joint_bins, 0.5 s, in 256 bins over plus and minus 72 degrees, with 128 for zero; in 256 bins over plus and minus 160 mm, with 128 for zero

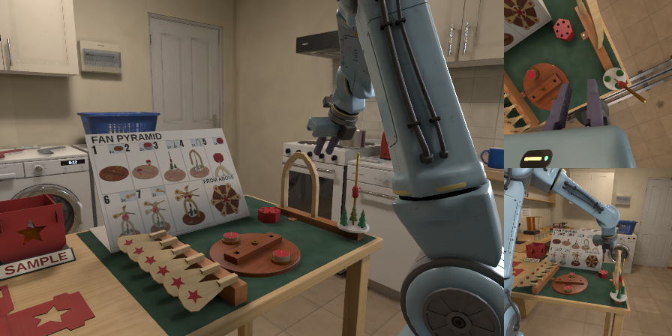R joints -13 18 -65 111 35 50 106, 461 -289 1095, 48 -16 -86, -29 -96 1, 26. Torso joints 486. Camera -37 407 1208, 74 -65 -19, -66 -75 1

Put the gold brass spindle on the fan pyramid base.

140 128 122 126 131 129 131 90 128
